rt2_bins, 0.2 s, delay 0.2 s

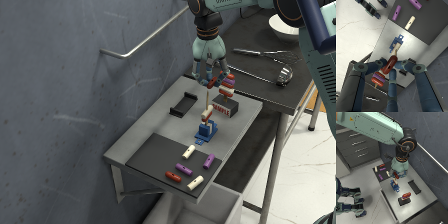R 483 -168 1015, -9 -1 -100, 99 14 -9, 17, tips 0 -21 147, 11 8 145, -11 8 145. Base. Camera -53 632 1718, 50 -57 -65, -77 -64 -4

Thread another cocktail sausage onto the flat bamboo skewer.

0 129 131 125 128 128 128 252 128 128 128 128 128 128 128 128 128 128 128 128
